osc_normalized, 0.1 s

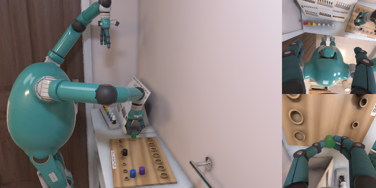R 435 -281 68, -7 1 -100, -100 0 6, 16, tips 0 -16 144, 12 17 146, -12 17 146. L 340 -4 528, 0 0 -100, 0 -100 0, 126, tips 0 75 145, 12 -74 147, -12 -74 147. Base. Camera 30 -1487 723, 32 89 -32, 94 -33 3

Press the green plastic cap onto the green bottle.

[-0.045, 0.066, 0.108, 0.000, 0.000, 0.000, 0.97, 0.000, 0.000, 0.000, 0.000, 0.000, 0.000, 0.000, 0.000, 0.000, 0.000, 0.000, 0.000, 0.000, 0.000, 0.000, -1.00, 0.000, 0.000, 0.000, 0.000, 0.000, 0.000, 0.000, 0.000, 0.000, 0.000, 0.000, 0.000]
